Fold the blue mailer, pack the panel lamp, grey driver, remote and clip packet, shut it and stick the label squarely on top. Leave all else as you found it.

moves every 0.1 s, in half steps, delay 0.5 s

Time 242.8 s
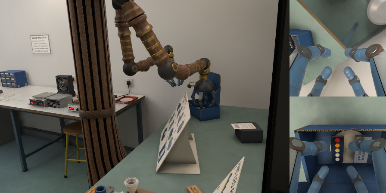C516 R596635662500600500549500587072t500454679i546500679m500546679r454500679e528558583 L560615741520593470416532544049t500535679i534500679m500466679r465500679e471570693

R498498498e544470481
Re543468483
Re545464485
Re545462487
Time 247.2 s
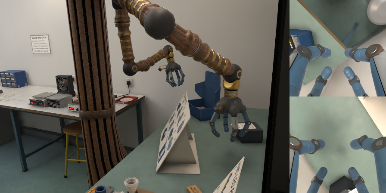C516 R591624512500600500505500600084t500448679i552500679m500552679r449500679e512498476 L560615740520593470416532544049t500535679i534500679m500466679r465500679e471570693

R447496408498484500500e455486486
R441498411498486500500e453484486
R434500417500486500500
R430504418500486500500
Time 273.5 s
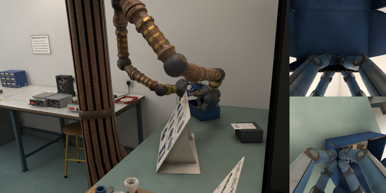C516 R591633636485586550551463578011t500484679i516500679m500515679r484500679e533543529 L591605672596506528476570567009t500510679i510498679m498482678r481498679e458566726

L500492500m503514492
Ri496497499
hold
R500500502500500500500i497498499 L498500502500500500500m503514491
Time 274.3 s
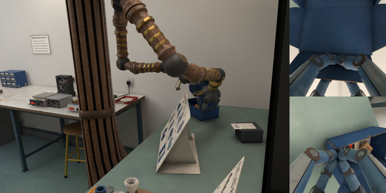C516 R592633636486586550551463578012t500484679i514500678m500516679r484500679e533543529 L594594673588541525453564560005t500509678i510499679m498485677r485498677e457566727

Ri503502501m498501500
Rm499501501
R498498500500500500500m500501500 L498500500500500500500i482501488
Rm501501500 Lt500490493i482500488
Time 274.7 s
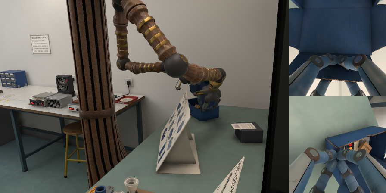C516 R592632636485585550551463578012t500484679i512498678m495516679r484500679e533544528 L595595673587541525452564560005t500509678i510499679m498485677r485498677e457566727

R498500502m502501500 L498498500i483500489
Rm502501501
Rm503501501 Lt500491493
Rm504501501 Li484499489
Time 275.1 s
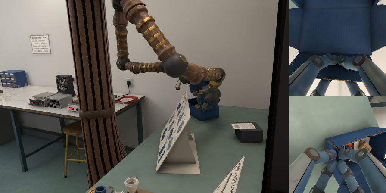C516 R592632636486585550551463578012t500484679i515500678m495516679r484500679e532544528 L594594673587541525452564560005t500509678i510499679m498485677r485498677e457566727

R498498500m505501501 Lt500491494
Rm505501501 Li484498489m505512492
Rm502500500 Lm505512493r513501493
Lt500491494i484497490
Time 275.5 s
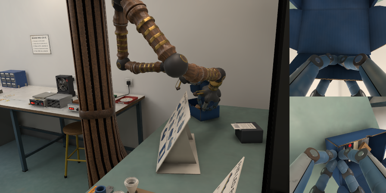C516 R592632636486585550551463578012t500484679i515500678m495516679r484500679e532544528 L594594673587542525452564560005t500510678i510499679m498486677r485499677e457566727

Rt500497500i503500500m499502499r497500500 Lt500494496i489497493m504509495r509501495
Rt500492500i509500500m499508499r491500500 Lt500500498i499497498m501503498r503500498
Rt500487500i514500500m499513500r486500500 Lt500504500i504496501m500499500r499500500
Rt500484500i518500500m500517500r483500500 Lt500505500i505496501m500499500r499500500
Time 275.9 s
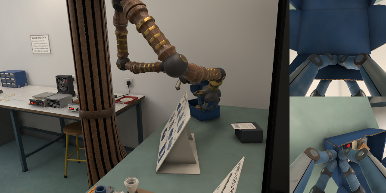C516 R592632636486585550551463578013t500484679i515500679m501516679r484500679e532543528 L594594673587542525452564560005t500510677i510499678m498486677r485499677e457566727

Rt500484501i518500501m500517501r483500501 Lt500504500i505497501m500498500r498500500
Rt500489500 Lt500503500m500498500r498500500
Rr493500500 Lt500506500i506500499m501494500r494501500
Ri502500500m500503500 Lt500512501i513502500m502487501r487501501
Lt500517501i518502500m502482501r482501501
Lt500518502i520502501m502479502r480500502
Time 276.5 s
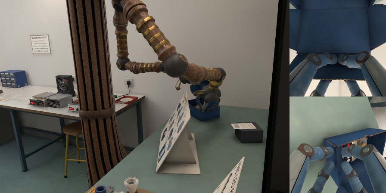C516 R592632636486585550551463578036t500471679i528500678m500527678r472500678e533543528 L594594673587541525452564560010t500514677i514498679m497484677r484499677e457566727

Lt500513501m501485501r486500501
Lm500493501r493500501
Lm500499500r499500500
hold
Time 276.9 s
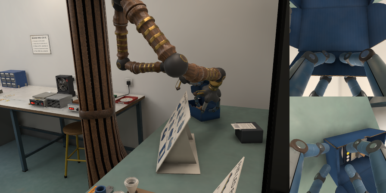C516 R592632636486585550551463578059t500461679i540500679m500539679r461500679e533543528 L594594673587541525452564560023t500521677i521497678m498479677r478499677e457566727

Li500501500
hold
hold
Le493502489
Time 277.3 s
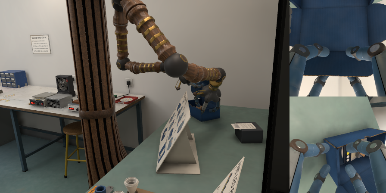C516 R592632636486585550551463578059t500460679i539500679m500540679r460500679e533543528 L594594673587541525452564560061t500539678i539499679m500459679r460500679e457566727

L498500502500500498500e485504483
Le482504479
Le484506479
Le486506479
L498498500e486504477
Le486502477
Le486504479
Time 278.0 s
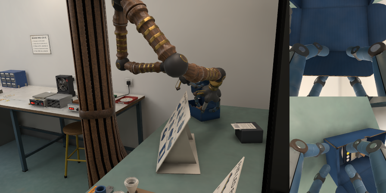C516 R592632636486585550551463578059t500460679i539500679m500540679r460500679e533543528 L594594673588541525452564560061t500540678i540500679m500460679r460500679e455566725

Le487504481
Le488502479
Le488502479
Le490502479
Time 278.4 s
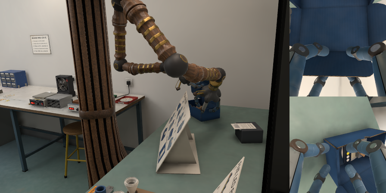C516 R592632636486585550551463578059t500460679i539500679m500540679r460500679e533543528 L594594673588541525453564560061t500540678i540500679m500460679r460500679e451567721

Le489502481
Le489502481
Le489502481
L486492499
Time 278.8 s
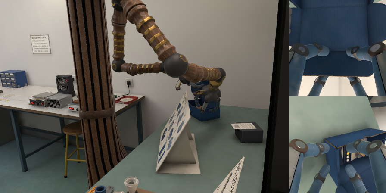C516 R592632636486585550551463578059t500460679i539500679m500540679r460500679e533543528 L594594673588541525453564560061t500540678i540500679m500460679r460500679e448567716

L468482494
L460474505494500504500
L460466529485498511500
R496494502496500500500 L465466558476498520500
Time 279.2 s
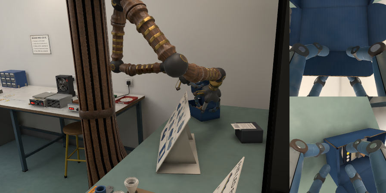C516 R592632636486585550551463578059t500460679i539500679m500540679r460500679e533543528 L594594673588541525453564560061t500540678i540500679m500460679r460500679e445568713

R496488500494502500500 L472472576470496528500
R501474490 L475480584465494531500e482498495
R506454468496506502500 L477484585463492531500e497504482
R512444447494512506500 L482490581463490531500
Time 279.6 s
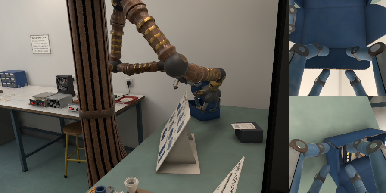C516 R592632636486585550551463578059t500460679i539500679m500540679r460500679e533543528 L589591673587542525452565559061t500540678i540500679m500460679r460500679e441567714

R518446429493518510500 L486500577465486533500
R526454428493522512500 L496514576467484534500
R533460438495526514500e506476474 L506526577467482534500
R543464457495528516500 L514536577467480534500
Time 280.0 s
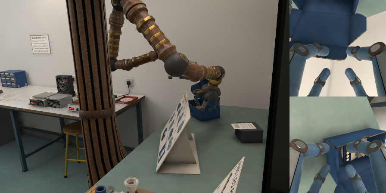C516 R592630636486587548551465578060t500460679i539500679m500540679r460500679e533542527 L583586685579559517440566546061t500540678i540500679m500460679r460500679e435565716

R554468474495530516500 L520540574469480534500
R555474492495528516500 L530542558475478536500
R554478502495528514500 L541540539479478536500
R551482512495526514500 L553536520483478537500
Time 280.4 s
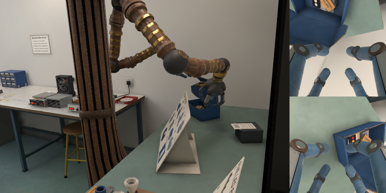C516 R595619623487588546561471573060t500460679i539500679m500540679r460500679e531538518 L579586702561579504422559523061t500540678i540500679m500460679r460500679e441567710

R550486522497526514500e547484536 L566534505487478535500e647478473
R552488532497526512500e551482540 L577530494489480533500e637468495
R557488545495526512500e556480552 L583526486494484530500e628460502
R557490561495524510500e561478569 L578520478496488522500
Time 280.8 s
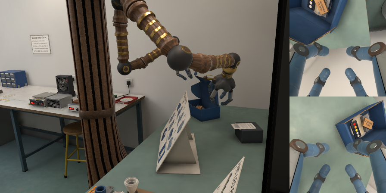C516 R607611614487588545580483557060t500460679i539500679m500540679r460500679e536534517 L583596718537592489407536496061t500540678i540500679m500460679r460500679e464570700

R544496578497516508500e558482577 L545512483499492512500
R528498580498508506500e550484576
R510498551e526490548
R499496516500502498500
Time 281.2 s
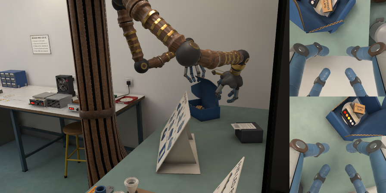C516 R619608618486588545591494540060t500460679i539500679m500540679r460500679e546530525 L597604720514597481403509478061t500540678i540500679m500460679r460500679e495566695

hold
hold
hold
hold
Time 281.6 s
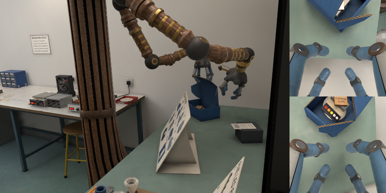C516 R630608634484588544596503528060t500460679i539500679m500540679r460500679e559526540 L608608716503598480404497472061t500540678i540500679m500460679r460500679e510561694

R498500504 L500500500
R498500504 L500500500
hold
hold
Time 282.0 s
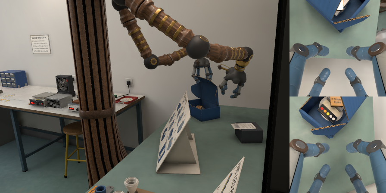C516 R630607635485588544596502527060t500460679i539500679m500540679r460500679e559526541 L607607716504598480404498472061t500540678i540500679m500460679r460500679e509561694

R487496513500498498500 L487498485500500498500
R478496528502498496500 L478498470500498496500
R475498534502498494500 L477498464500498494500
R475496534 L479498464
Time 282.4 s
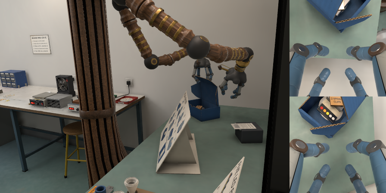C516 R631608636485588545596502528060t500460679i539500679m500540679r460500679e559526542 L608608716504598480404498472061t500540678i540500679m500460679r460500679e509561694

R475498534500498496500 L487498461500498496500
R477500534500498496500e501502510 L495500460
R474500528502498494500 L497500460502498496500
R470500520503498490500 L495500463503498492500
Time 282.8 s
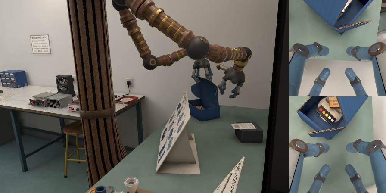C516 R629608639486588545596501528060t500460679i539500679m500540679r460500679e558527542 L606608713505598480404500472061t500540678i540500679m500460679r460500679e505562693

R463504507508498481500 L480504468505498482500t500500501
R456510495510498471500t500498501 L466508477508498471500t500500501
R455512488513500467500e420548448 L458512479509498465500
R457512489513500467500e415546453 L455514480511498465500t500502501
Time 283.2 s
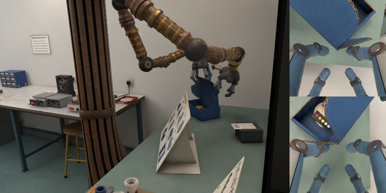C516 R624608646488588545595497530059t500461679i539500679m500540679r460500679e557529543 L603608705509598481404503471061t500540678i540500679m500460679r460500679e499565692

R461516489512498469500e415544461 L459518485511498467500
R463520489510498471500e416542469 L463522487508498469500
R465524489510498473500e418538476 L465524487508498469500t500502501
R467526489510500473500e419532480 L465526489508498469500t500502501
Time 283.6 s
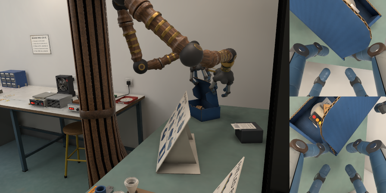C516 R618609648500587549593483531059t500461678i539500679m500540679r460500679e548535536 L600609699521597486406516470059t500538678i540500679m500460679r460500679e486568693

R467530489510500475500i500498500e425526480 L465528491508498471500
R471528488508498477500e435520483 L469528492508498475500
R483518493505498484500i500497500 L480518494505500484500
hold
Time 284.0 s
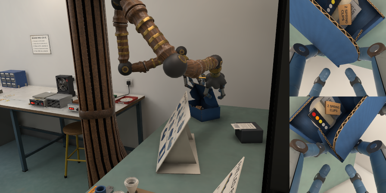C516 R610612645520580556586458530060t500460679i540501679m500540679r460500679e529545527 L592612696544590494413540471060t500539679i540500679m500460679r460500679e459570699

L498502500500500498500
Ri500497500 Lt500501500
hold
hold
